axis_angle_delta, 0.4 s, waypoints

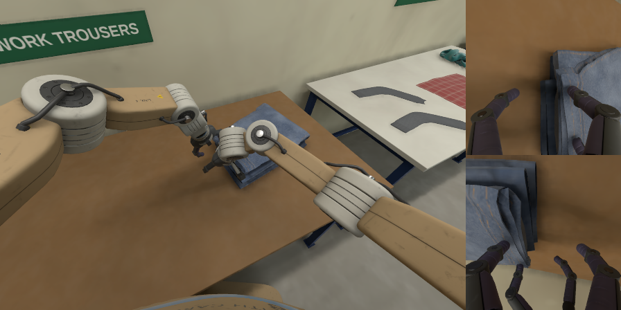R 518 70 896, 47 21 -86, -58 81 -12, 106, tips 0 -62 146, 0 61 146. L 596 117 890, 45 -9 -89, 55 -75 36, 76, tips 0 46 146, 0 -46 146. Base. Head 3 49. Camera 98 6 1415, 66 4 -75, 6 -100 0

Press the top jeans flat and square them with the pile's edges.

right position: -0.1 0.0 -1.6; rotation: 0.54 0.56 -0.63 1.2; gripper: 10.6; thumb: 0.0 -0.1 0.0; index: 0.0 0.1 0.0
left position: 0.0 0.0 -1.5; rotation: 0.76 0.64 -0.11 0.9; gripper: 7.5; thumb: 0.0 0.0 0.0; index: 0.0 0.0 0.0
base: 0.0 0.0 0.0
head: 0.0 -0.4
